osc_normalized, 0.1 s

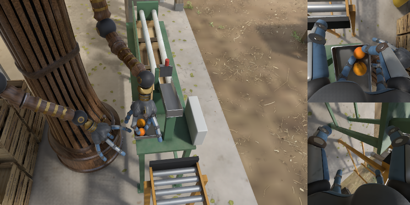R 516 -96 -13, 59 28 -75, 80 -34 50, 195, tips 0 -110 179, 109 0 179, 0 109 179, -109 0 179. L 645 -15 183, 22 -37 -90, -10 -93 36, 32, tips 0 26 178, 120 0 176, 0 -26 178, -116 0 177. Camera 1063 -503 1221, -36 50 -78, 79 62 3

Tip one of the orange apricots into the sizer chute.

[0.000, 0.000, 0.000, 0.000, 0.000, 0.000, -1.00, 0.000, 0.000, 0.000, 0.000, 0.000, 0.000, 0.000, 0.000, 0.000, 0.000, 0.000, 0.000, 0.001, 0.010, 0.051, 0.000, 0.000, 0.000, 0.82, 0.000, 0.000, 0.000, 0.000, 0.000, 0.000, 0.000, 0.000, 0.000, 0.000, 0.000, 0.000]
